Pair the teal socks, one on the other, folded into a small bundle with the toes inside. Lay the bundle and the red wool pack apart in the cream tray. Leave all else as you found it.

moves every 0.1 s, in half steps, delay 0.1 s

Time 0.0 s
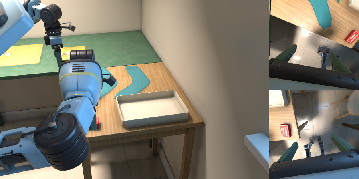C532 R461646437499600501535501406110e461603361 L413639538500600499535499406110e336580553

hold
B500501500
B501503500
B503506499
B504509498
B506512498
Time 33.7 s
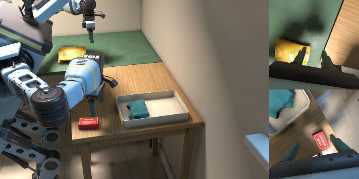C532 R459671486501600500485500401100e439617413 L434656643500600500525500403050e370612683

R462502483499470503500
R474502487500480500500
R487502494500490500500
R495500499
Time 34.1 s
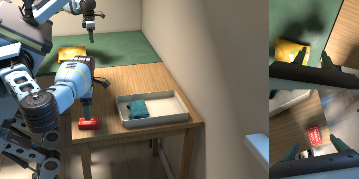C532 R451672483500600500505500400100e432618409 L434656643500600500525500403050e370612683

hold
hold
R499524503500502500460
R499550503
R498560501
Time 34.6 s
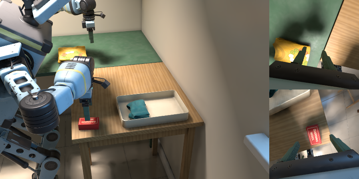C532 R451674483500600500505500400092e432619409 L434656643500600500525500403050e370612683

R497558502
R496548500
R497534499
R498518501
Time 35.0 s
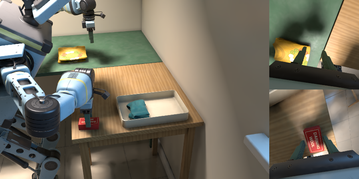C532 R450686483500600500505500400060e433623409 L434656643500600500525500403050e370612683

hold
hold
hold
R500502500500500500496
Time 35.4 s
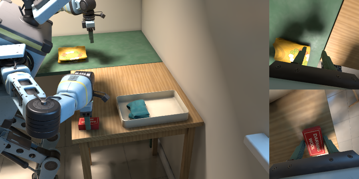C532 R450688483500600500505500400060e433624409 L434656643500600500525500403050e370612683

hold
R500502500500500500496
hold
R500500500500500500496
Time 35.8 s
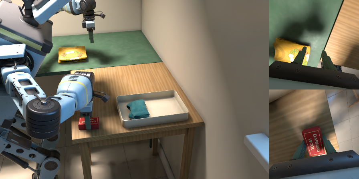C532 R450689483500600500505500400052e433624409 L434656643500600500525500403050e370612683

hold
R500500500500500500496
hold
R500500500500500500496
hold
R500500500500500500505
R500496500
R502478499
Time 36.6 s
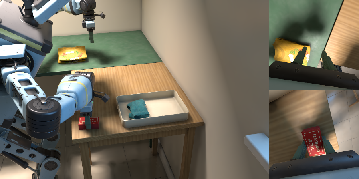C532 R450689483500600500505500400049e433624409 L434656643500600500525500403050e370612683

R504456500e498478497
R512440505
R524436509
R532446511 L500500500
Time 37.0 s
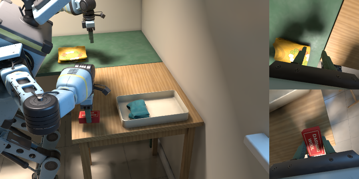C532 R452678484500600500505500400049e433620409 L434656643500600500525500403050e370613683

R532462511
R520480507
hold
hold
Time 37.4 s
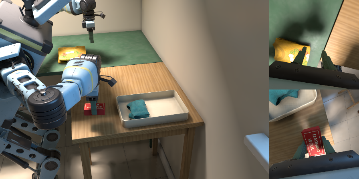C532 R457671486500600500505500400049e437617412 L434656643500600500525500403050e370613683

hold
hold
R529500511
R559500521500498500500
R579498528500494500500
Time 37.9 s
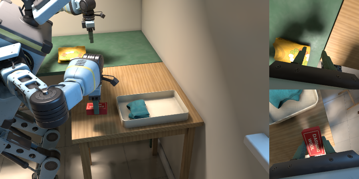C532 R461671487500600500505500400049e438617413 L434656643500600500525500403050e370613683

R593498531499494498500
R598498533499494498500e550490549
R598498533499494498500e548490553
R598496533499494498500e545490557
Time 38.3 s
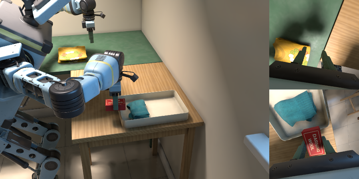C532 R481671494499600500510500400049e449616423 L434656643500600500525500403050e370613683

R596496534501494497500
R599496534501494497500
R598498533500494500500
R599496534500494500500
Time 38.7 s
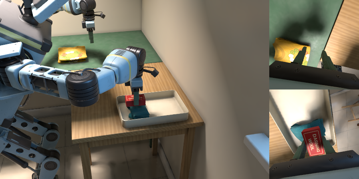C532 R503670501500600500514500401049e459615437 L434656643500600500525500403050e370612683

R598496533499496498500
R595496532500496496500
R591496532501494497500
R579498528499494498500
